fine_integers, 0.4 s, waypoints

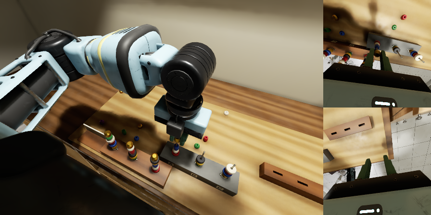R 368 -363 963, 0 0 -100, -2 -100 0, 36. L 391 82 935, 1 0 -100, -1 -100 0, 18. Base. Camera 200 35 1266, 61 30 -74, 45 -90 0
36832,-36271,96268,-31385,278,58,3645,39107,8200,93455,31411,-103,82,1833,0,0,0

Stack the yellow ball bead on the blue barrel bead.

37465,-34625,96166,-31384,279,59,3245,39106,8186,91668,31407,-108,94,1257,20,-4,5
